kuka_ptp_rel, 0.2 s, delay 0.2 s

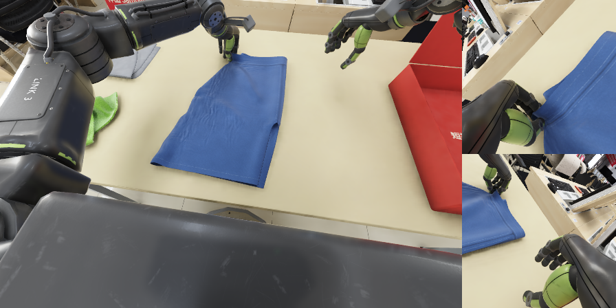R joints 96 52 -86 92 -92 58 -170, 577 -210 117, 6 5 -100, 85 53 7, 50, tips 15 14 125, 21 79 126, 4 79 125, -13 80 122, -28 82 109. L joints 89 23 -94 66 70 -54 37, 666 96 14, 0 -1 -100, -97 24 0, 0, tips 13 -46 120, 20 -57 125, 4 -60 124, -12 -54 121, -27 -56 109. Torso joints 259. Base. Head 9 63. Camera 84 8 427, 45 7 -89, 15 -99 0

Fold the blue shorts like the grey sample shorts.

R: GRIP(50.0)
L: PTP_REL {A1 -0.02, A2 -0.02, A3 0.01, A4 -0.07, A5 0.01, A6 0.02, A7 -0.05}
L: SET_middle({middle_x 0.1, middle_y 0.9, middle_z 0.3})
